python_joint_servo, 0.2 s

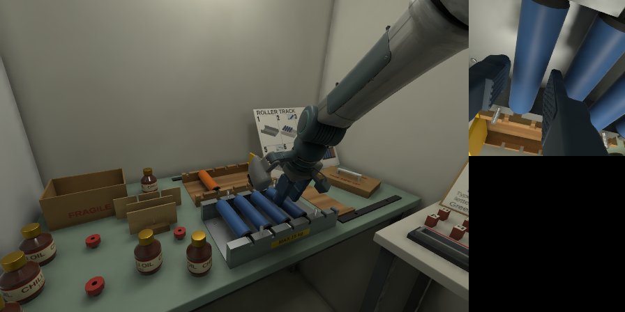R joints 20 6 123 14 30 -29, 498 -139 63, 38 -1 -92, 3 100 0, 38. Torso joints 22. Base. Camera 117 223 377, 82 -46 -34, -48 -88 3
arm.servo_j([0.353, 0.099, 2.149, 0.249, 0.531, -0.514])
arm.gripper.move(0.038)
torso.move(0.022)
base.move(0.000, 0.000, 0.000)

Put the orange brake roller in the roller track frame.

arm.servo_j([0.294, 0.119, 2.043, 0.176, 0.617, -0.388])
